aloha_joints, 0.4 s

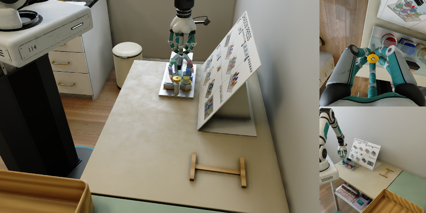R joints -57 51 89 0 41 165, 382 498 870, 0 0 -100, -30 -95 0, 29, tips 0 -22 147, 21 -7 147, 13 18 147, -14 18 147, -21 -7 147. Torso joints 745. Base. Camera 834 -488 1418, -39 68 -62, 87 49 -1
[-0.995, 0.887, 1.545, 0.002, 0.711, 2.872, 0.18, 0.000, -0.022, 0.147, 0.021, -0.007, 0.147, 0.013, 0.018, 0.147, -0.014, 0.018, 0.147, -0.021, -0.007, 0.147, 0.745, 0.000, 0.000, 0.000]

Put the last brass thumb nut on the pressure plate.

[-0.996, 0.888, 1.547, -0.003, 0.709, 2.166, 0.23, 0.000, -0.026, 0.147, 0.025, -0.009, 0.146, 0.016, 0.022, 0.147, -0.015, 0.021, 0.147, -0.025, -0.008, 0.147, 0.745, 0.000, 0.000, 0.000]
